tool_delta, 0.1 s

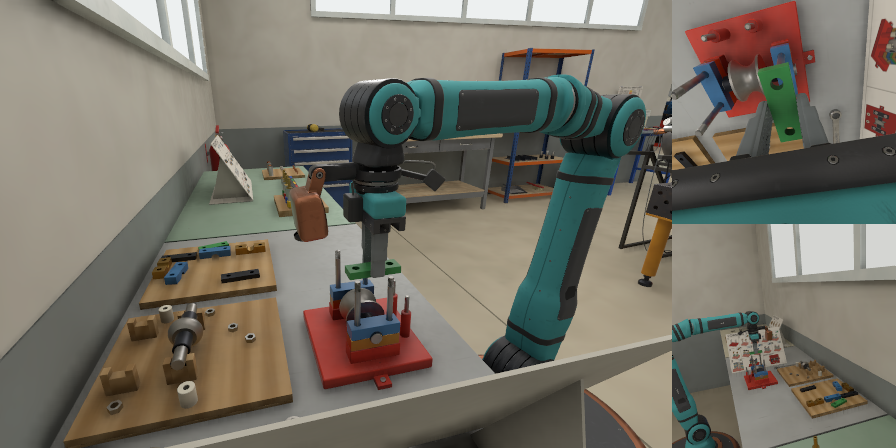R 55 241 485, 0 100 0, 26 1 -97, 27. Base. Camera 1282, 0 34 94, 100 1 0

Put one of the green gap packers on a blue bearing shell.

R503503505500500500473 B500500500
